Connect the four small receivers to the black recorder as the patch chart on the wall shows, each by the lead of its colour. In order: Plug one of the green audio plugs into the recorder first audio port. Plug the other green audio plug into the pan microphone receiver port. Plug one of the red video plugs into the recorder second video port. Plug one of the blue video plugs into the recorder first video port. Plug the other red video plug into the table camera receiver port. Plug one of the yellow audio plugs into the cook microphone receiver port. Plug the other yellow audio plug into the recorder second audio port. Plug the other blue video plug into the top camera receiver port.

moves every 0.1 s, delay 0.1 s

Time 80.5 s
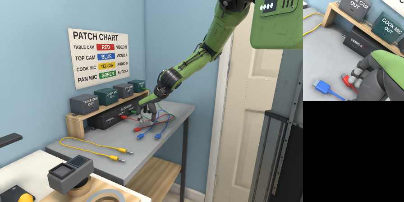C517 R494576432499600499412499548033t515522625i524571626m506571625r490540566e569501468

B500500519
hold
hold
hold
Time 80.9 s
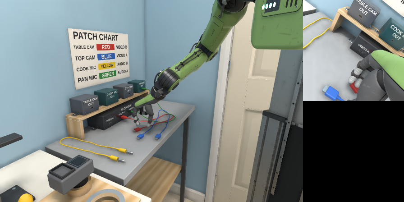C517 R492576428499600499411499545033t515522625i524571626m506571625r490540566e565501467

B500500500
R500500501
hold
R501500500
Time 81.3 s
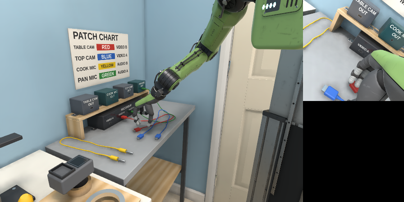C517 R492576429499600499411499545033t515522625i524571626m506571625r490540566e565500467

hold
hold
R496511494495502501500
R492522488490503502500
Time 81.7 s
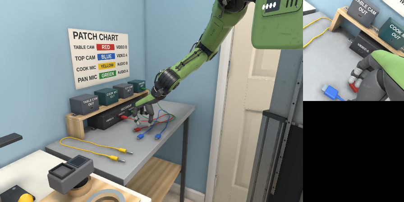C517 R492576428498600498411500545033t515522625i524571626m506571625r490540566e565500467

R493523489491503502500
R496519493495502501500
R498514497
R499510499499500500500
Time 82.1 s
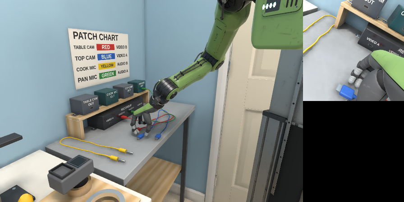C517 R489586424496599487413503549033t515522625i524571626m506571625r490540566e570512458

R500505500
Rm500501501
Rt500505500i500495500m500497501
hold
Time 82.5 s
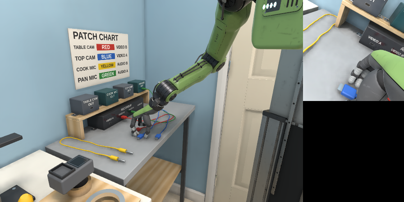C517 R489587424496599487413503549032t515523625i524570626m506569624r490540566e570512458

Rt500505500i500494500
Rt500505500i500494500m500497501
Rt500505500i500494500m500497501
Rt500505500i500494500m500497501
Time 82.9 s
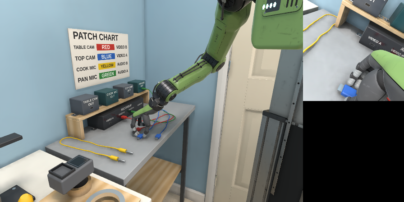C517 R489587424496599487413503548020t515529625i524562626m506566624r490540566e570512458

Rt500500499i500499500m500497501
Rm500497501
Rt500499500m500497501
Rm500497501
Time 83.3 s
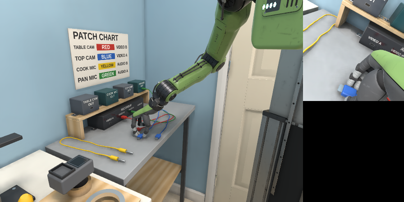C517 R489587424496599487413503548019t515528624i524562626m506563624r490540566e570512458

R502503500i500498499m500501501
Rt501510497i499494498m500499499r500500499
Rt502518494i499490497m500495498r500500497
R501497500t502524492i498488496m499492497
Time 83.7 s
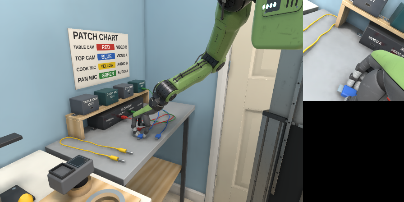C517 R489587424496599487413503548017t515530624i524560625m506562624r490540565e570512458

R501487501501500501500t502521493m499491497r500500497
R498478502501503502500i498488496m499490496r500500497
R494473504502508502500t502514496i498491497m500493498
R491475507502513502500m500494498r500500497
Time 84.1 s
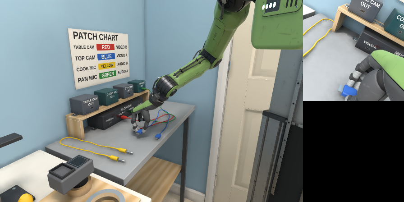C517 R488579425493599489415500553015t515531624i524560625m506561624r490540561e567507462

R489481509502516502500t502516495i498491497r500501497
R488488511502517502500t502518494i499489497m500492497
R488493512501517502500t502516495i499491497m500493497r500501498
R488497512501517501500t502514496m500494498r500501498
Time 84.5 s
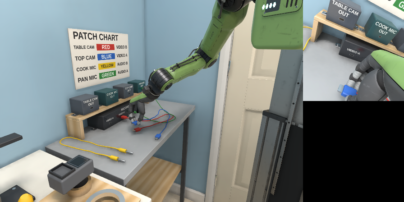C517 R483573430488599493431496573015t515531624i524560626m507562625r490541558e562509461

R488499512501517501500
R488500511501518501500r500501499
R490500509500518500500
R491500508500517500500
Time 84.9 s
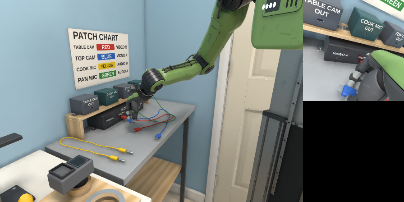C517 R478573434486599497450496587015t515530624i524560625m507562625r490542556e559514456

R491501508500517500500
R491502508499517500500
R490503508499517500500
R490504508499517500500
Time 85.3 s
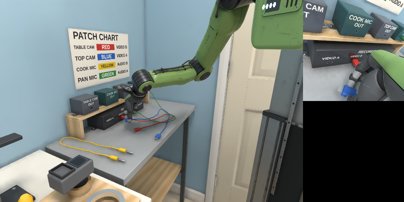C517 R473574438485599500478497597015t515530624i524560625m507562625r490542556e552522448

R490506507499517500500
R491507507499517500500
R491507508499518500500
R491507508499518501500
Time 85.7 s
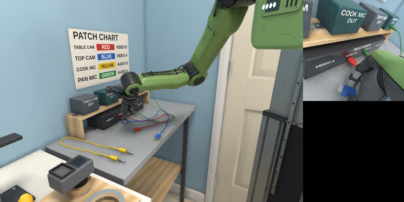C517 R469577441486599502504499600015t515530624i524560625m507562625r490542556e544525441

R491508507499517501500
R492507505499517500500
R492507503499517499500
R493507501499517499500
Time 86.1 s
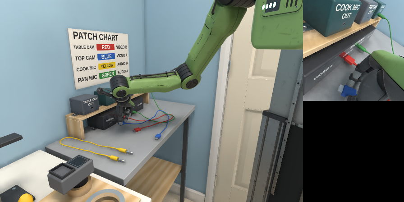C517 R465581443486599504530500595015t515530624i524560625m507562625r490542556e536527434

R494506499499517499500t503515495m499493497r500501499
R496504498499513499500
R498501500500506500500
hold
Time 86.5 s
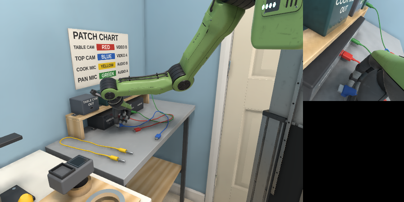C517 R463583443488599505547501588015t515530624i524560625m506561625r490543555e530527429

hold
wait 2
R500500499
hold
hold
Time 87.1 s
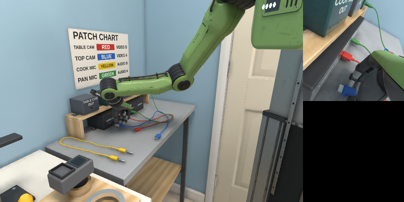C517 R464583443488599505547501588015t515530624i524560625m506561625r490543555e530527429

hold
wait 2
R500503500
R500507500e499507500
R500508500e499510500
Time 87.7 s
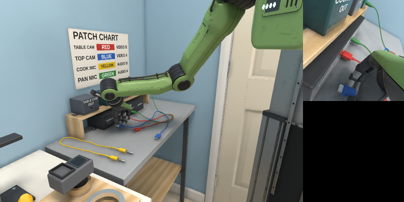C517 R464584443488599505547501588015t515530624i524560625m506561625r490543555e530528429

R500505500
hold
hold
hold
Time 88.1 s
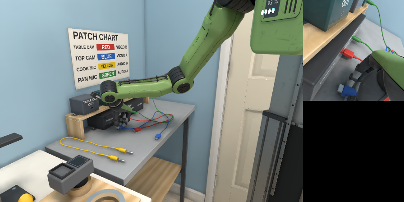C517 R463586443488599505547501588015t515530624i524560625m506561625r490543555e530529429

hold
hold
R495495501500503501500
R491490503501505502500
R489492505
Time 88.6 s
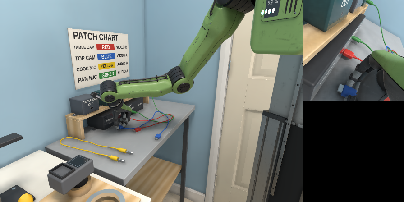C517 R462584444487599506549501587015t515530624i524560625m506561625r490543555e528528429

R489497505
R493499504
hold
hold
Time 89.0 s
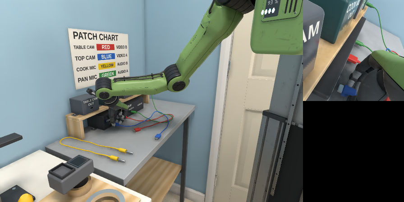C517 R458583445486599506551502586015t515530624i524560625m506561625r490543555e525527429

hold
hold
R500500500500500500500
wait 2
R498500501
R496500502500501500500t501515496
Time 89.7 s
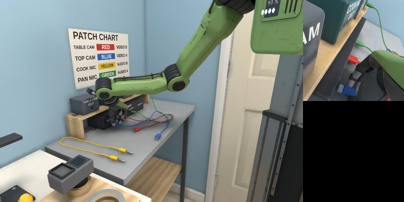C517 R458583446486599506551502586015t515530624i524560625m506561625r490543555e525527429

R495500502
R495499502
R496499502500500500500
R496500502
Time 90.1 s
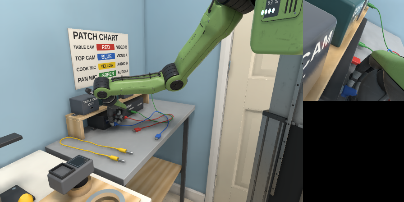C517 R456583447487599506552502586015t514530624i524560625m506561625r490543555e523526428

R495500502
R495499502t503517495m500493497
R496499501500500501500t505519494i499491497m500491496
Rt506521492i498490496m499490495
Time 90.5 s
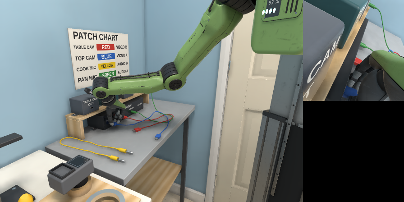C517 R456583447487599505552502586015t513531624i524559625m506562625r490543555e522526428

R497500501
hold
Rt506521493
hold
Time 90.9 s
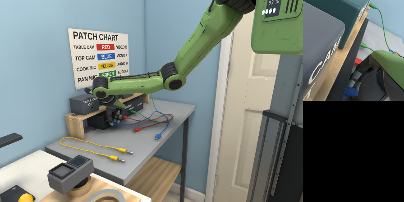C517 R455583447486599505552502586015t513531623i523559625m505561624r490543555e522526428

R496500502
R494500503
R493500503
R493501503
R492501503499500501500t509521493i499490497
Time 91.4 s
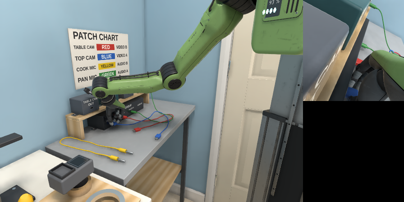C517 R455583448487599505552503586014t511531623i523559625m505562624r490543555e521525427

R493501503
hold
R496500502500499501500
R499500500
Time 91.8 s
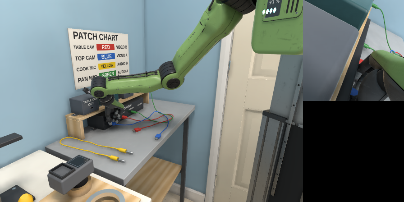C517 R454583448486599505552503585013t513531624i523559625m505560623r490543555e520525427

R503499499501500500500t505516495i499492497m500494497
R503499499t501506499i500497499m500498499
Rt498500500i499500500m500501500
Rt498499500i500502500m500502500
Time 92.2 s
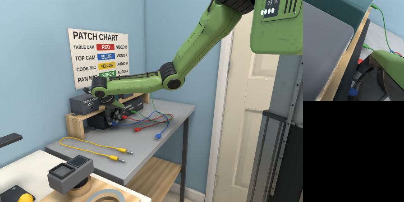C517 R454583448486599505551503586016t515529624i523560625m505561624r490543555e521525428

Rt499498499i499503500m500503500
Rt499497499i500504500m500503500
hold
Rt500499500i500504500r500499502
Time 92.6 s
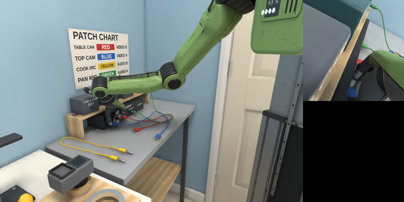C517 R454583448486599505552503586022t513527624i523564626m505564624r490543555e521525428

R501501499t501500501i501503500m500502501r500498506
R507502495500498500500m501502501r500498507
R513503492501497500500r500498507
R516504490501497500500t501500500i500501500r500499505
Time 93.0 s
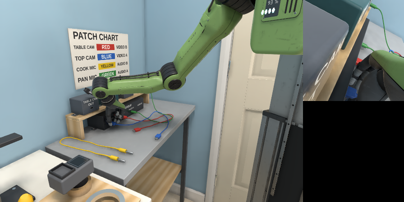C517 R456583446486599505550502587026t514526624i523567626m506567625r490541561e524527428

R515503491500497500500m500501500
R509502494r500500502
hold
R500500500500500500500
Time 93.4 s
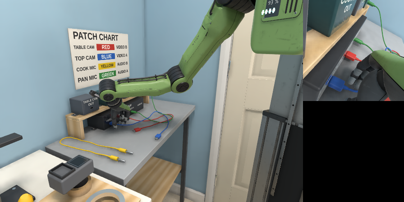C517 R462584444486599505547502588027t515526624i523568626m506568625r490540566e529529429

Rt500504500i500495500m500497500
Rt500505500i500494500m500496500
R500500500i500494499m500496500
Rt500504500i500494499m500496500
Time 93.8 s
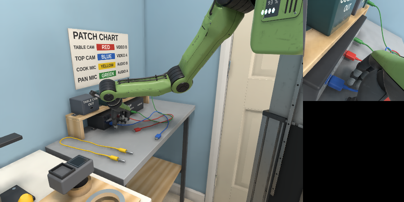C517 R462585444486599505547502588019t515530624i523563626m506565625r490540566e529529429

Rt500504500i500495500m500496500
Rt500504500m500496500
Rt500504500i500496500m500496500
Rt500504500i500495500m500496500
